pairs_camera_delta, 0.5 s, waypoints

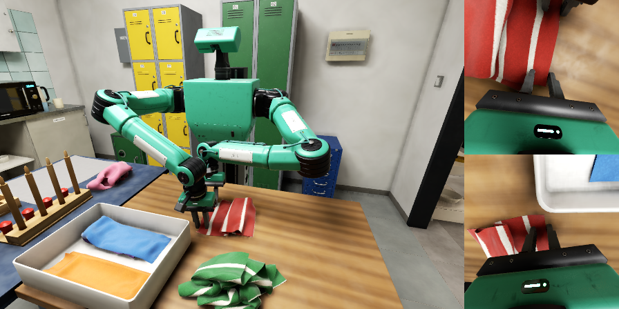R -102 238 746, 9 90 42, -98 2 17, 22. L -83 191 860, 2 99 14, -99 0 14, 29. Base. Camera 516, 0 -93 -38

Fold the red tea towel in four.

R: position x=-5 y=+2 z=+2 rotation rx=+0.1 ry=+0.0 rz=-0.2 grip=-11 | L: position x=-6 y=+4 z=+2 rotation rx=+0.1 ry=-0.2 rz=+0.4 grip=-16 | base forward=+0 left=+0 turn_left=+0.0
